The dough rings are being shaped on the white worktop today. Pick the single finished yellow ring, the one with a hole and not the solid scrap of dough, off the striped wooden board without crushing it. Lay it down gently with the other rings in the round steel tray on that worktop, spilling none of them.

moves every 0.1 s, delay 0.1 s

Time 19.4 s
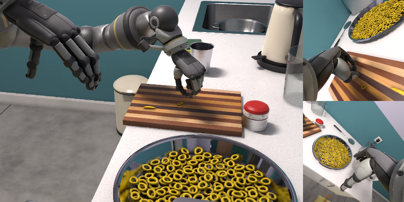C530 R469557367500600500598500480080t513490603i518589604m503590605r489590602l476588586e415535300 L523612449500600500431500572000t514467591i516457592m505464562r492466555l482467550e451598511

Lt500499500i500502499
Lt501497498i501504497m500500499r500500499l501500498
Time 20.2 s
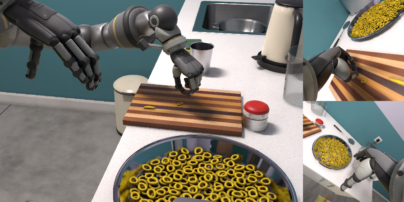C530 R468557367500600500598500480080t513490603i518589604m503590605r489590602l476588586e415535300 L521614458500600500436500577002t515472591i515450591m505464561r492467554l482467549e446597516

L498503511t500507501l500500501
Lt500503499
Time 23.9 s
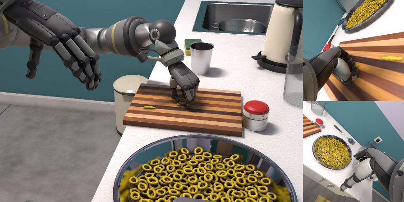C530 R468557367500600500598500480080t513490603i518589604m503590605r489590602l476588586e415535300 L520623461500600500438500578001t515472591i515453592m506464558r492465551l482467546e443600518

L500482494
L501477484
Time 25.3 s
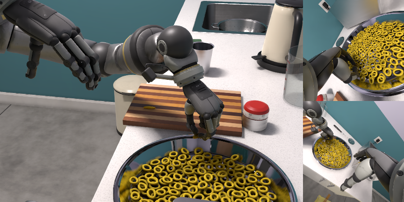C530 R468557367500600500598500480080t513490603i518589604m503590605r489590602l476588586e415535300 L526612398500600500438500578000t515472591i516454592m506464558r492465551l482467546e468598473

L504518455e503499465
L503524467e500503476
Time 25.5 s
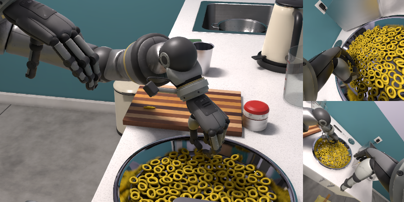C530 R468557367500600500598500480080t513490603i518589604m503590605r489590602l476588586e415534300 L527617386500600500438500578000t515472591i516454592m506464558r492465551l482467546e469598465

L501525481
L500522492
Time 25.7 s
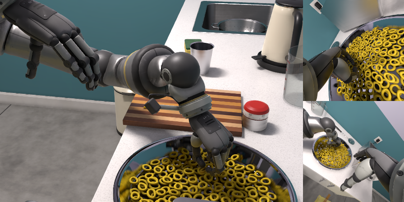C530 R469557367500600500598500480080t513490603i518589604m503590605r489590602l476588586e415535300 L527622383500600500438500578000t515472591i516454592m506464558r492465551l482467546e468599461

L500513497
L500508499
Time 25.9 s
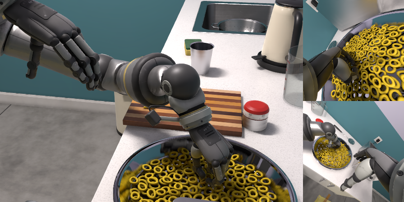C530 R468557367500600500598500480080t513490603i518589604m503590605r489590602l476588586e415535300 L527624383500600500438500578000t515472591i516454592m506464558r492465551l482467546e468601461

L500506500
hold
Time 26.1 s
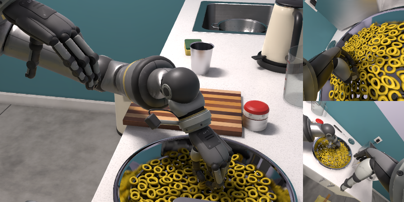C530 R468557367500600500598500480080t513490603i518589604m503590605r489590602l476588586e415535300 L527626382500600500438500578000t515472591i516454592m506464558r492465551l482467546e467601461

hold
hold
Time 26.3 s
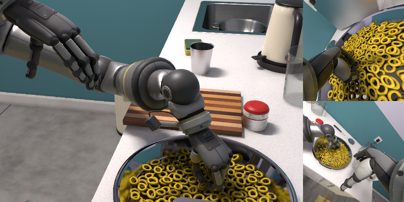C530 R468557367500600500598500480080t513490603i518589604m503590605r489590602l476588586e415535300 L527626383500600500438500578000t515472591i516454592m506464558r492465551l482467546e467601461

hold
hold
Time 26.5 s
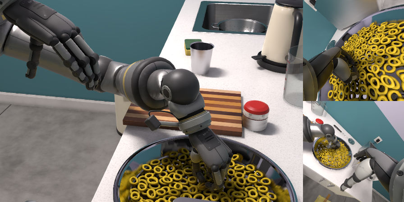C530 R468557367500600500598500480080t513490603i518589604m503590605r489590602l476588586e415535300 L527626383500600500438500578000t515472591i516454592m506464558r492465551l482467546e467601461

hold
hold
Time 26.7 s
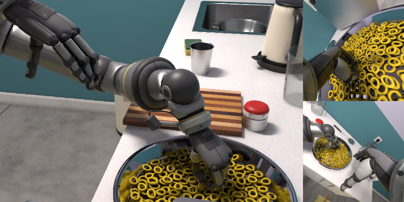C530 R468557367500600500598500480080t513490603i518589604m503590605r489590602l476588586e415535300 L527626383500600500438500578000t515472591i516454592m506464558r492465551l482467546e467601461

hold
hold
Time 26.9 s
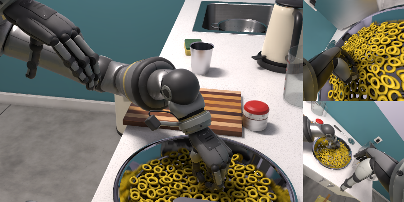C530 R468557367500600500598500480080t513490603i518589604m503590605r489590602l476588586e415535300 L527625383500600500438500578000t515472591i516454592m506464558r492465551l482467546e467601461

hold
Lt500497498
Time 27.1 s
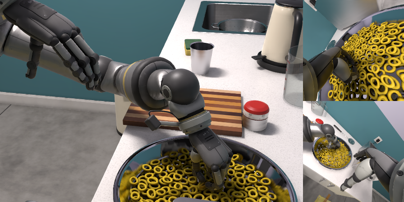C530 R468557367500600500598500480080t513490603i518589604m503590605r489590602l476588586e415535300 L527626383500600500438500578000t515472591i516454592m506464558r492465551l482467546e467601461

Lt500499499i500500499m500500501r500500501l500500501
Lt500502499i499495499m500500503r500501502
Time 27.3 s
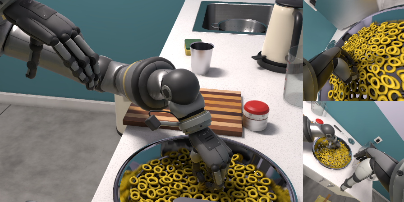C530 R468557367500600500598500480080t513490603i518589604m503590605r489590602l476588586e415535300 L527625383500600500438500578000t515471590i516454592m506464558r492465552l482467547e467601461

Lt500504500i499492499m500500504r500501503
Li498492500m500500504l500500501
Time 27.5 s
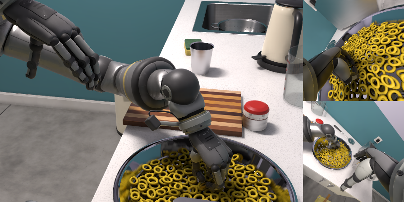C530 R468557367500600500598500480080t513490603i518589604m503590605r489590602l476588586e415535300 L527625383500600500438500578005t515474590i515448591m506464561r492466554l482467547e467601461

Ll500500501
Lr500500502l500500501
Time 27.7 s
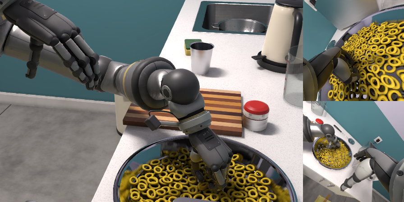C530 R468557367500600500598500480080t513490603i518589604m503590605r489590602l476588586e415535300 L527625383500600500438500578008t515475590i515445592m506464562r492466554l482467548e467601461

Ll500500501
L500499500l500500501
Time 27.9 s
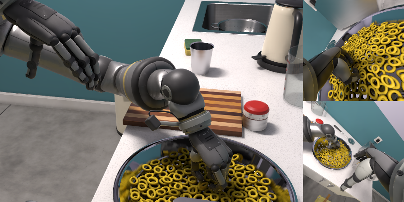C530 R468557367500600500598500480080t513490603i518589604m503590605r489590602l476588586e415535300 L527625383500600500438500578008t515475590i514445592m506464563r492466556l482467548e467601461

L500496500l500501502
L500491500
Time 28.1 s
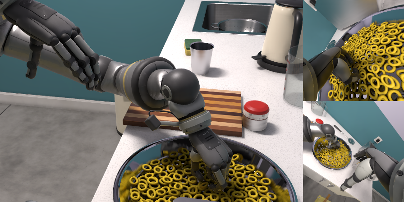C530 R468557367500600500598500480080t513490603i518589604m503590605r489590602l476588586e415535300 L527624383500600500438500578009t515476591i514445592m506464563r492466556l482467550e467601461

L500484500
L500476501
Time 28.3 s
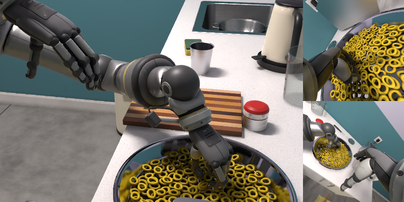C530 R468557367500600500598500480080t513490603i518589604m503590605r489590602l476588586e415535300 L527620383500600500437500578009t515476591i514445592m506464563r492466556l482468550e468600461

L499467505
L498459509
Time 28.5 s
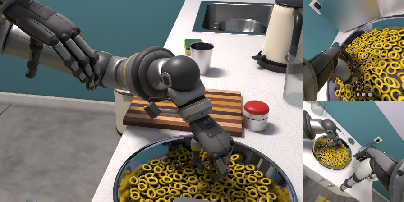C530 R468557367500600500598500480080t513490603i518589604m503590605r489590602l476588586e415535300 L527612384500600500437500578009t515476591i514445592m506464563r492466556l482468550e469597461

L497457513
L497461515
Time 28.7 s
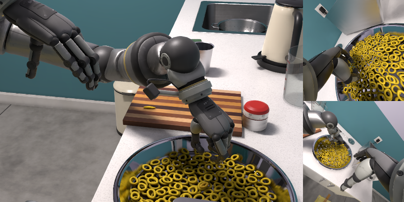C530 R468557367500600500598500480080t513490603i518589604m503590605r489590602l476588586e415535300 L526603387500600500438500578009t515476591i514445592m506464563r492466556l482468550e471593463

L498472512
L499484508
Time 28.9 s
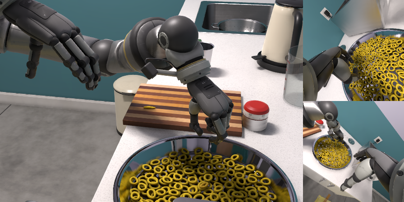C530 R468557367500600500598500480080t513490603i518589604m503590605r489590602l476588586e415535300 L526599389500600500437500578009t515476591i514445592m506464563r492466556l482468550e471590464

L499493503
L500498501
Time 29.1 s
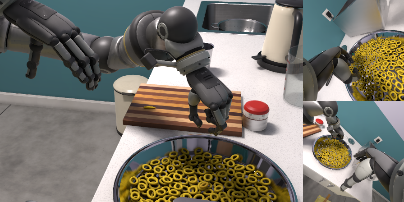C530 R468557367500600500598500480080t513490603i518589604m503590605r489590602l476588586e415535300 L526597390500600500438500578009t515476591i514445592m506464563r492466556l482468550e472589465

hold
L500500500
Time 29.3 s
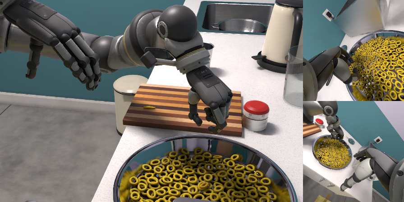C530 R468557367500600500598500480080t513490603i518589604m503590605r489590602l476588586e415535300 L526597390500600500438500578009t515476591i514445592m506464563r492466556l482468550e472589465

hold
hold
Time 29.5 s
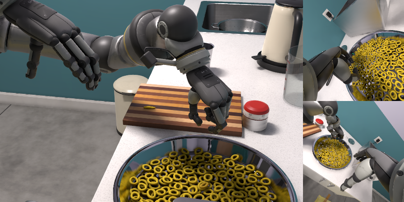C530 R468557367500600500598500480080t513490603i518589604m503590605r489590602l476588586e415535300 L526597390500600500438500578009t515476591i514445592m506464563r492466556l482468550e472589465

hold
hold
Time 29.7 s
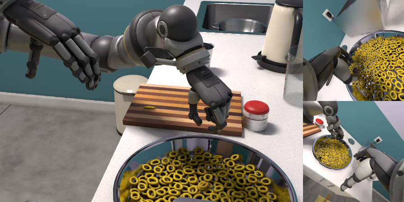C530 R468557367500600500598500480080t513490603i518589604m503590605r489590602l476588586e415535300 L526597390500600500438500578009t515476591i514445592m506464563r492466556l482468550e472589465

hold
hold
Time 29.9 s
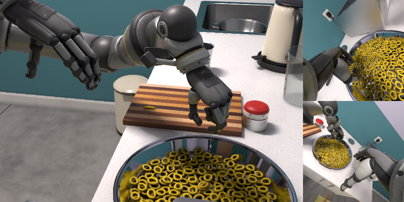C530 R468557367500600500598500480080t513490603i518589604m503590605r489590602l476588586e415535300 L526597390500600500438500578009t515476591i514445592m506464563r492466556l482468550e472589465

hold
hold
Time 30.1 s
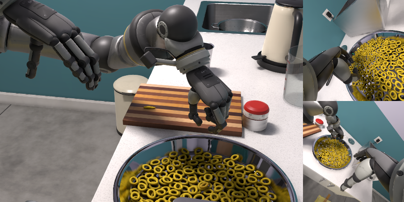C530 R468557367500600500598500480080t513490603i518589604m503590605r489590602l476588586e415535300 L526597390500600500438500578009t515476591i514445592m506464563r492466556l482468550e472589465

hold
hold
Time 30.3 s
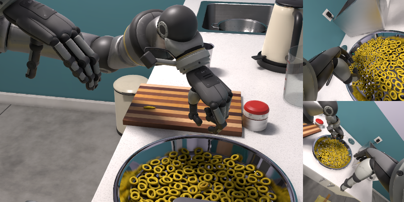C530 R468557367500600500598500480080t513490603i518589604m503590605r489590602l476588586e415535300 L526597390500600500438500578009t515476591i514445592m506464563r492466556l482468550e472589465

hold
hold
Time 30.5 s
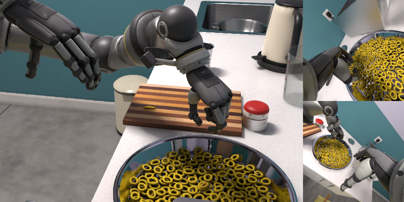C530 R468557367500600500598500480080t513490603i518589604m503590605r489590602l476588586e415535300 L526597390500600500438500578009t515476591i514445592m506464563r492466556l482468550e472589465

hold
hold
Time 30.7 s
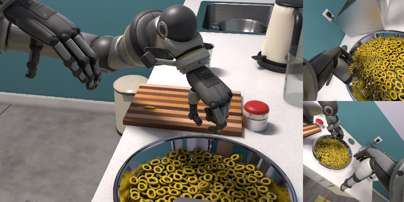C530 R468557367500600500598500480080t513490603i518589604m503590605r489590602l476588586e415535300 L526597390500600500438500578009t515476591i514445592m506464563r492466556l482468550e472589465

done
